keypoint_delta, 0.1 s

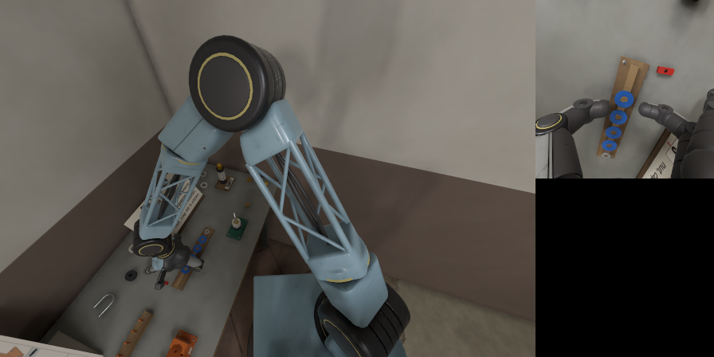R -313 785 229, 0 100 0, -100 0 9, 41, tips 0 -33 158, 30 125 157, 0 31 160, -30 124 157. Base. Camera 820, 0 76 65, 100 0 0

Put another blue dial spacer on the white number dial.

R500512500495500500504500500t500502500i500498501m500497499r500499501 B500500500
